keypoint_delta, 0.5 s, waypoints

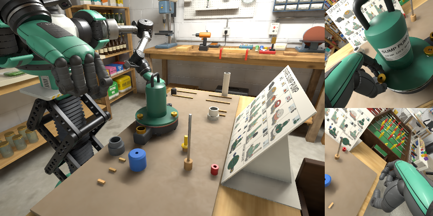R -144 129 310, 0 100 1, 94 0 -34, 14, tips 18 26 107, 17 68 108, 7 43 74, -10 41 66, -22 39 60. L -38 342 782, 1 99 -17, -88 8 46, 22, tips 15 -25 125, 24 -62 126, 7 -62 125, -10 -40 66, -22 -39 60. Base. Camera 1254, -1 43 90, 100 3 0

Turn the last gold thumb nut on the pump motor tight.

R500501499495499501504499498t500500500i500500500m500500499r500500500l500500500 L481500488553498490518501555t500493499i500503499m500502500r500500500l500500500 B500500500
